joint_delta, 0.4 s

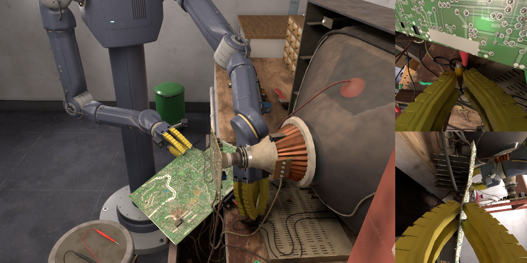R joints -4 3 -39 99 -67 -29 -171, 534 38 48, 97 25 -6, 13 -28 95, 1. L joints 66 5 -76 34 -134 58 -148, 857 75 41, 43 -16 -89, -23 93 -28, 5. Camera 1323 -325 685, -75 38 -54, 45 89 0

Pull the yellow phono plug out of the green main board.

R499500500500503501501499 L500500500499500500499517
